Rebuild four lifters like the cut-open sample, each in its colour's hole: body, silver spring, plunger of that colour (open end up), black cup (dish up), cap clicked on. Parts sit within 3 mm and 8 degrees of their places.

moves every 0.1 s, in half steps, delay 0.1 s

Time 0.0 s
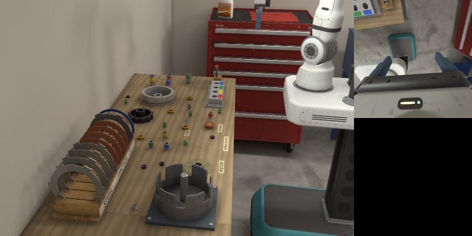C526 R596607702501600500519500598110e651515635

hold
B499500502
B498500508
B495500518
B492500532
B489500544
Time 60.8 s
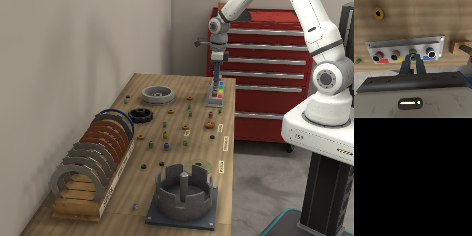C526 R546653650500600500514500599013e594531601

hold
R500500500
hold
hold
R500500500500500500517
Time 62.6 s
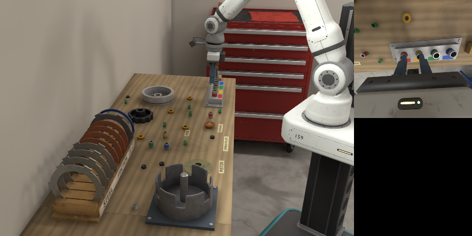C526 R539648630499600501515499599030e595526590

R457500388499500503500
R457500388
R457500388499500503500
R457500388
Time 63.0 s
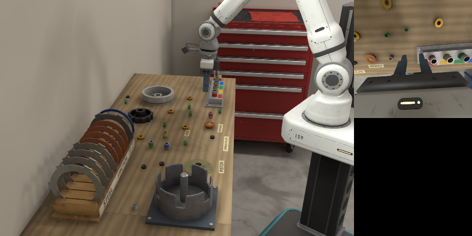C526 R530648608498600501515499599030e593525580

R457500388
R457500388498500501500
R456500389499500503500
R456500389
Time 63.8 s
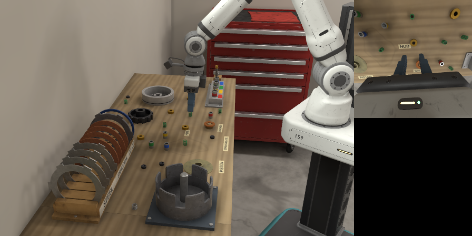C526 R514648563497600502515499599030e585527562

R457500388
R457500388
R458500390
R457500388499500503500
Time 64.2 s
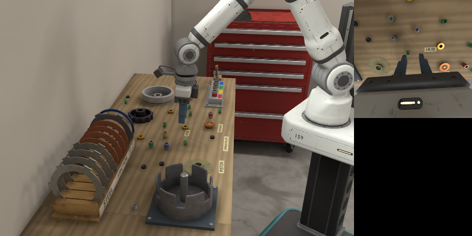C526 R506648541495600501515499599030e580531553

R458500390
R458500390
R456500389
R457500388499500503500
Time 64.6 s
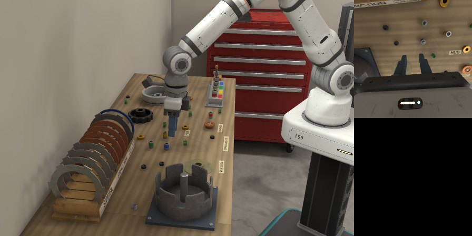C526 R497648519494600501515499599030e574537542

R458500390
R458498390
R458500390
R457500388499500503500
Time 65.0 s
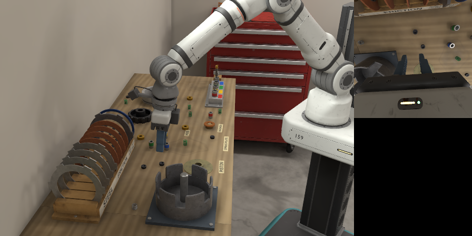C526 R489648496493600502515499599030e567546531

R458500390
R458500390
R459514392
R460530396499498503500
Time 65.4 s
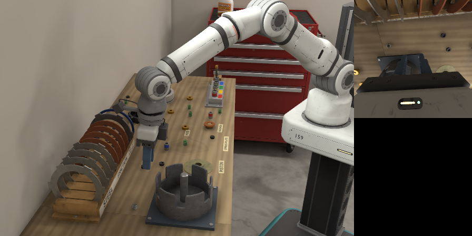C526 R481648474492600502515499599030e561561519

R467548417
R478560448
R489550477
R496526493
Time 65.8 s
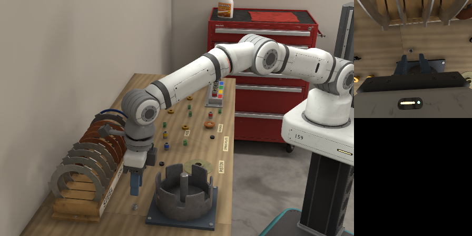C526 R475656457492600502514499599030e555583508

hold
hold
hold
R498518501
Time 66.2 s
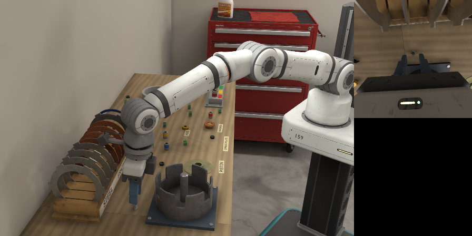C526 R474660456491600502514500599030e555586507

R497536502
R497540502
R497526499
R500512500
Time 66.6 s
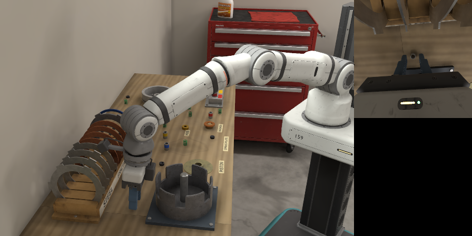C526 R473665456491600502514500599030e554588507

hold
hold
hold
hold
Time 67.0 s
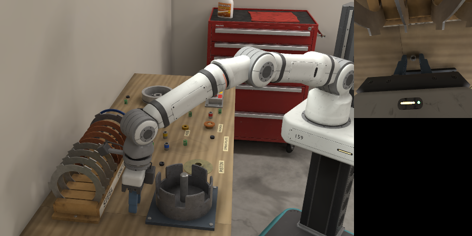C526 R473667456491600502514500599030e554589507

hold
R500498500500500500470
hold
R500500500
hold
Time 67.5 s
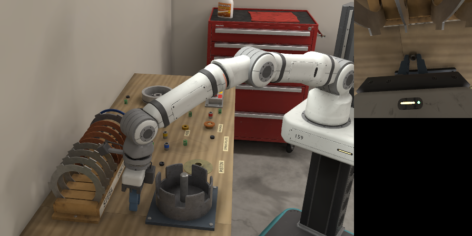C526 R473667456491600502514500599014e554589507

hold
hold
R500484500
R501456502
R504424511
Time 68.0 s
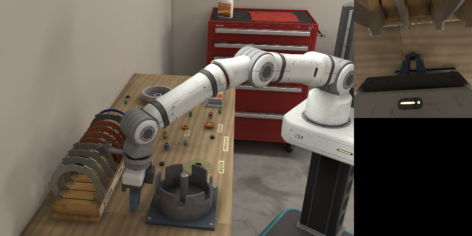C526 R473666456491600502514500599013e554589507

R513406530
R520414558
R532440586
R540470607
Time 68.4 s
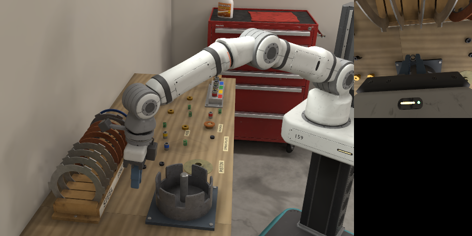C526 R475650462491600501514500599013e557574511

R543488612
R542496615
R544500614
R544500614
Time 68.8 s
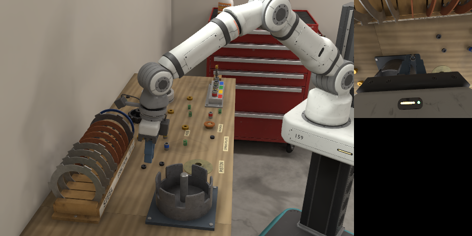C526 R483646483491600501514500599013e564553524

R544500614
R542500615
R542500615
R542498615
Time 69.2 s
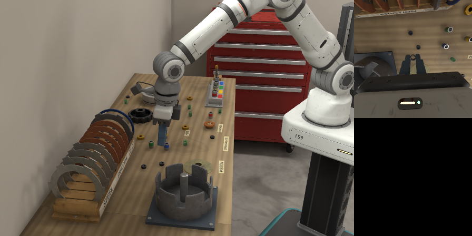C526 R491646506491600501514500599013e571541536

R542498615
R542498615
R542500615
R541500613
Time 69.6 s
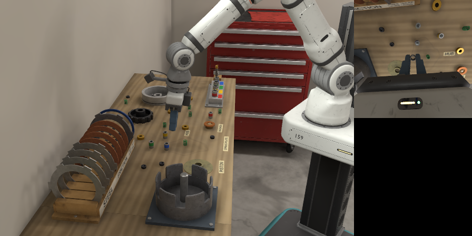C526 R500646529491600501514500599013e578533548

R541500613
R543500612
R544500614
R542500615
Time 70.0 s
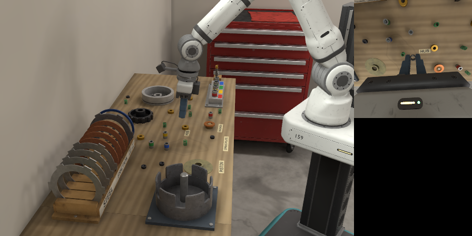C526 R508646552491600501514501599013e584528558

R542498615
R542500615
R541498613
R541500613
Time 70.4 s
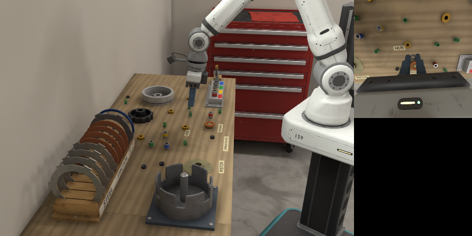C526 R516646575491600501514501599013e589525567

R542500615
R544500614503502501500
R544500614
R542500615
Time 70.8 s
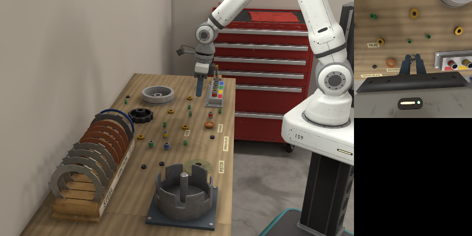C526 R524646597491600501514501599013e594524575

R542500615
R542500615
R541498613
R542500615
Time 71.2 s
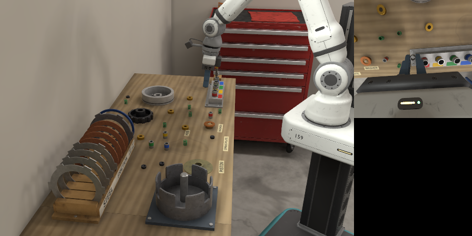C526 R533646620491600501515500599013e596524584

R542500615
R542500615
R541500613
R539500605
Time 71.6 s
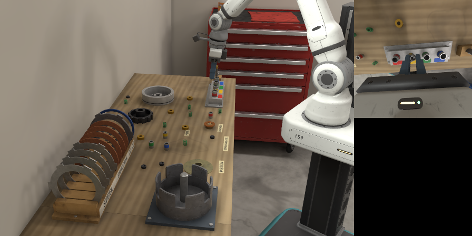C526 R541646643491600501515501599013e598527595

R534500589
R522500561502500499500
R510500529
hold
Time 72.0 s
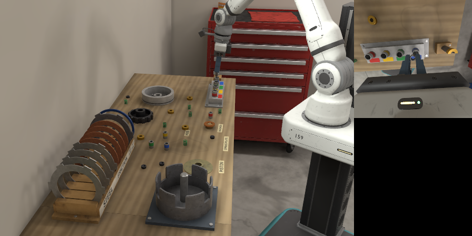C526 R548646661491600501515501599013e599530604

hold
hold
R500514500
R499526498
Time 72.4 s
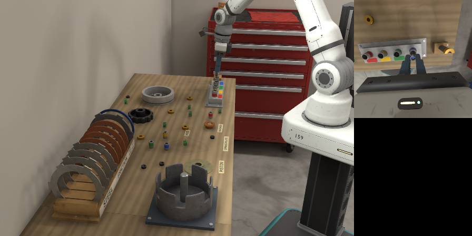C526 R548646662491600501515500599013e599530604

R499532498
R500526500
R500522500
R500518500
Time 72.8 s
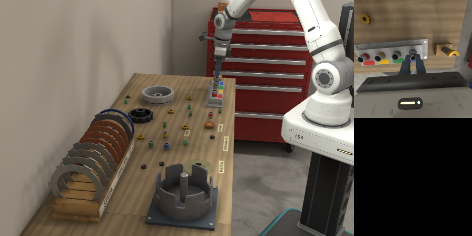C526 R548652662491600501515500599013e597532606

hold
R500504500
hold
hold
R500500500500500500518
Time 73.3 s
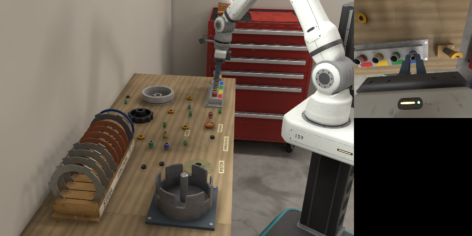C526 R548654662491600501515500599013e596533607

hold
hold
hold
hold
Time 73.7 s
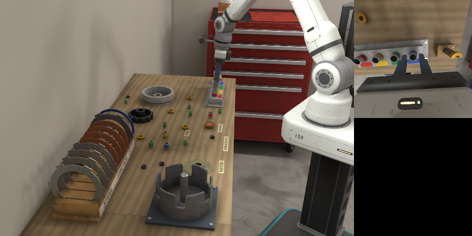C526 R548654662491600501515500599031e596533607

hold
R499488494
R496470481
R491462457
R484470421499500498500
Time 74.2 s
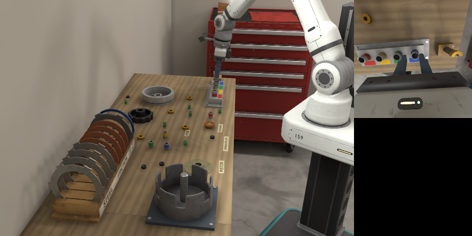C526 R547651659491600502515500599031e597532606

R478486397500500496500
R477496386499500494500
R477498386
R478498388498500497500
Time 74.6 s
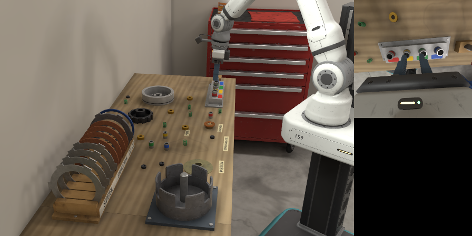C526 R543648639494600502515499599031e598527595

R478500388498500497500
R477500386498500497500
R475500387498500497500
R478500388498500497500
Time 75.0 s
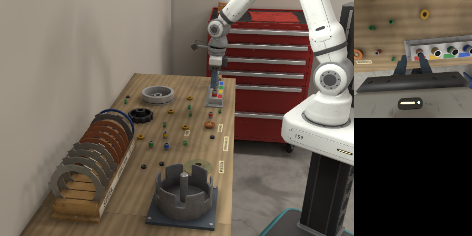C526 R539648617496600501515499599031e598524584

R477510390497500495500
R476522393
R480538412498498497500
R489552442
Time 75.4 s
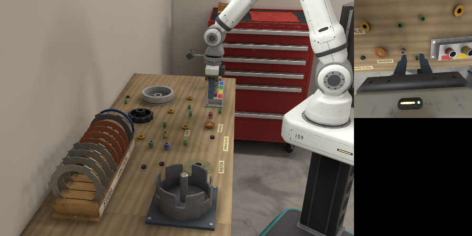C526 R535651595499600501515499599031e596523576

R494546471
R497526490
hold
hold
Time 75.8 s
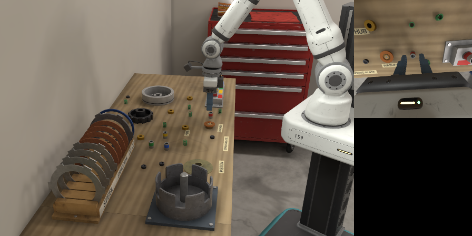C526 R534658589500600500514500599031e589526574

hold
R503518498
R510534497
R508538498
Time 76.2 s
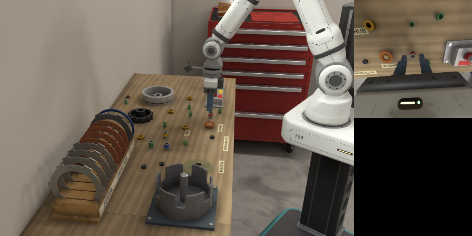C526 R534660589500600500514500599031e588526574

R502526499
R500514500
hold
hold
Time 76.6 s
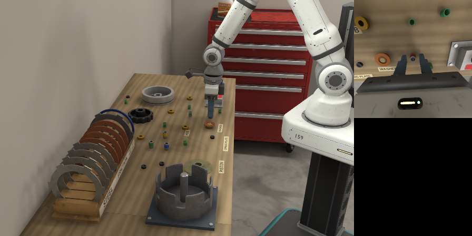C526 R535665589500600500514500599031e584528575

hold
R500498500500500500469
hold
hold
R500500500
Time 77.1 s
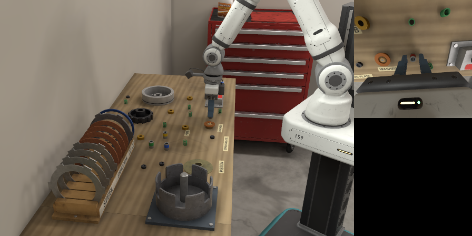C526 R535665589500600500514500599024e585528575

hold
hold
R500484500
R500458500
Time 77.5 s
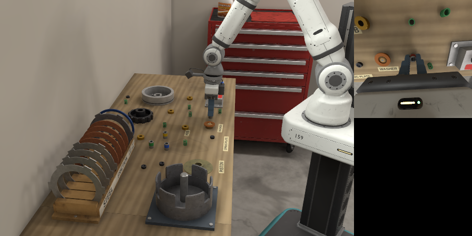C526 R535665589500600500514500599015e585528575

R502428511
R507408528
R513414557
R519440587
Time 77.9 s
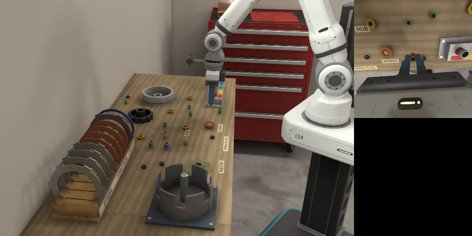C526 R536650593499600500514500599015e594523574

R523470610
R525490617
R523498610
R520502593
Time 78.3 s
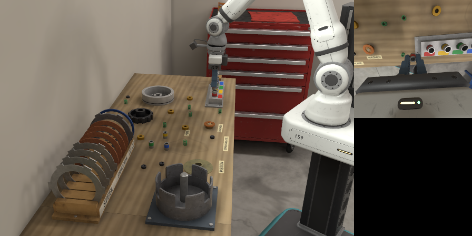C526 R540644614499600499514501599015e600522580

R513504565
R507502531
hold
hold
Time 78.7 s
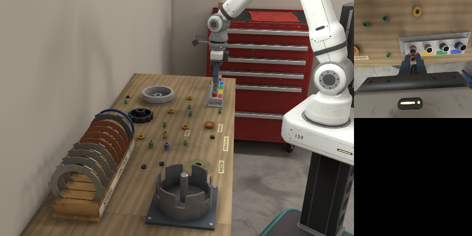C526 R542644625500600500514500599015e599523586

hold
R498514501
R498526501
R498532501
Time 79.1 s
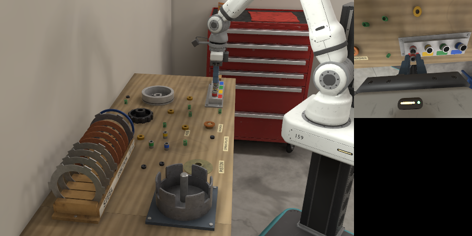C526 R542646625500600500514500599015e599524586

R500524500
R502518499
R500516500
R498518501
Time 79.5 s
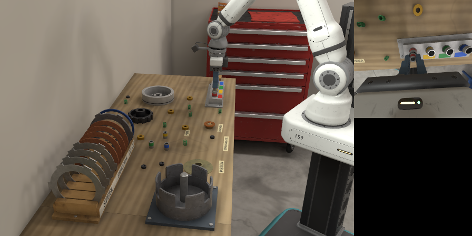C526 R542651625500600500514500599015e596525588

R500520500
R500514500
hold
hold
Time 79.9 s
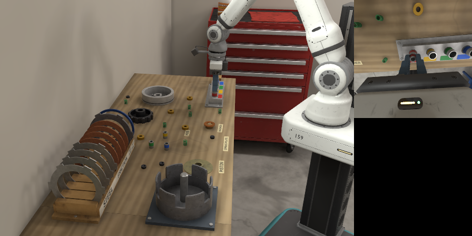C526 R542654625500600500514500599015e594527589

hold
R500500500500500500516
hold
hold
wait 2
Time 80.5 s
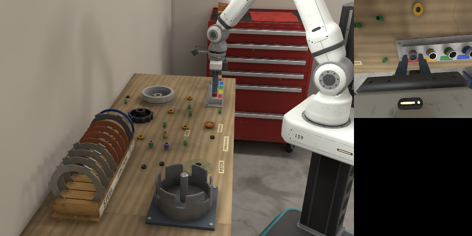C526 R542654625500600500514500599030e594527589

hold
R496488493
R490468483
R473460458
R451470429
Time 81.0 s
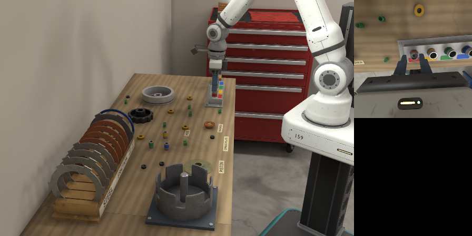C526 R541652623500600500514500599031e595526588

R436486408
R431496399
R431500399
R431502399
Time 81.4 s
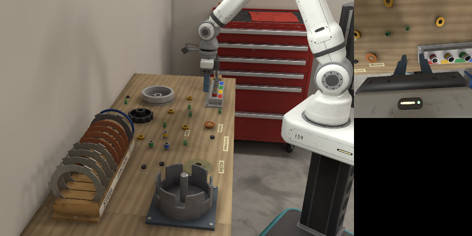C526 R530647607500600500514500599031e592525580

R431502399
R431500399
R431500399
R431500399
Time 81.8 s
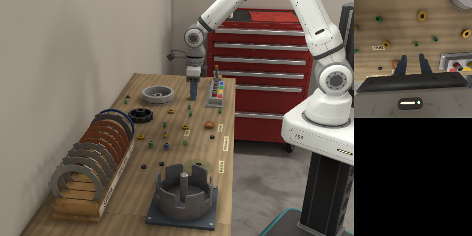C526 R517648587500600501514499599031e585528572

R432500401
R432500401
R432508401
R433520402
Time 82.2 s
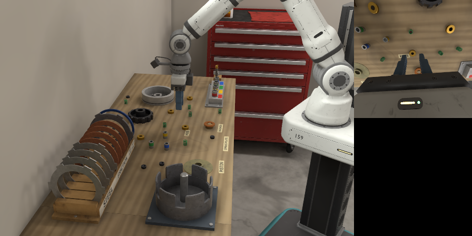C526 R503648567500600501514499599031e577532564

R445536419
R464552447
R482548473
R493528492
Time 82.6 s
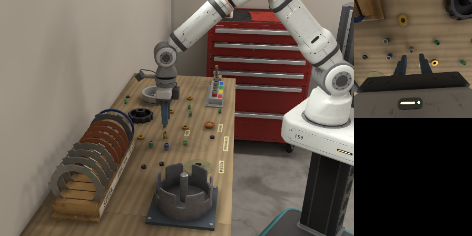C526 R492654550500600501514499599031e567540556

hold
hold
hold
R502508503
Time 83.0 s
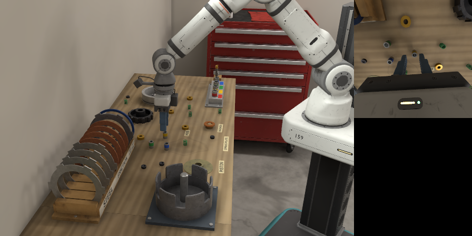C526 R492658549500600500514500599031e565542556

R505518504
R506528506
R502530503
R501524502
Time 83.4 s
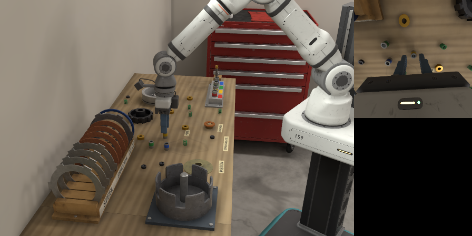C526 R492661550500600500514500599031e564543556

R500516500
R500508500
hold
R500500500
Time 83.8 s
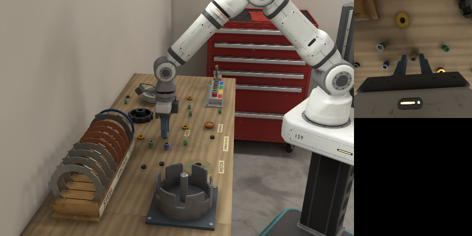C526 R492665550500600500514500599031e562545556

hold
hold
R501500502500500500469
hold
hold
